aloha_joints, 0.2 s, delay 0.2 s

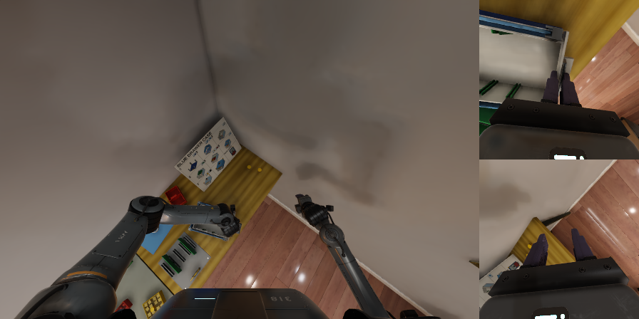R joints -31 26 -7 113 -10 -59 -72, 316 -311 999, 36 -9 -93, -91 -26 -33, 48. L joints 38 14 -112 80 -44 -42 -47, 197 40 874, -1 -1 -100, -26 -97 1, 11. Torso joints 738. Base. Head 0 69. Camera 216 0 1846, 36 0 -93, 0 -100 0
[0.669, 0.238, -1.955, 1.399, -0.760, -0.741, -0.817, 0.11, -0.537, 0.454, -0.124, 1.967, -0.174, -1.022, -1.252, 0.51, 0.738, 0.000, 0.000, 0.000, 0.000, 1.198]

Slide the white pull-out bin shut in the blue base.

[0.662, 0.232, -1.969, 1.367, -0.729, -0.725, -0.841, 0.27, -0.537, 0.453, -0.123, 1.967, -0.175, -1.021, -1.252, 0.51, 0.738, 0.000, 0.000, 0.000, 0.000, 1.198]
